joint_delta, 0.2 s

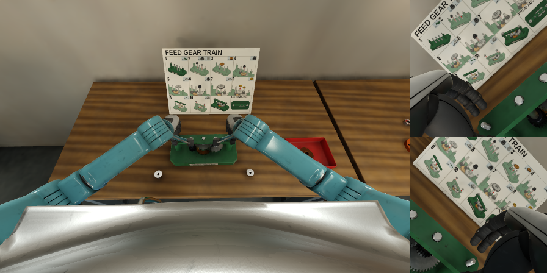R joints 21 23 -51 111 1 -82 55, 411 -105 141, 0 0 -100, 100 -1 0, 41, tips 15 18 125, 24 74 126, 7 74 126. L joints 21 24 -51 111 1 -82 55, 411 106 140, 0 0 -100, -100 0 0, 41, tips 15 -18 125, 24 -73 125, 7 -74 126. Torso joints 517. Base. Camera 86 -1 697, 50 -1 -87, -1 -100 0

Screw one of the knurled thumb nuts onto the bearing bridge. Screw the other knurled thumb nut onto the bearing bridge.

R490524515564511458498516t500493500i500509500m500510500 L491523515563510457498516t500507500i500491500m500491500 B500500500
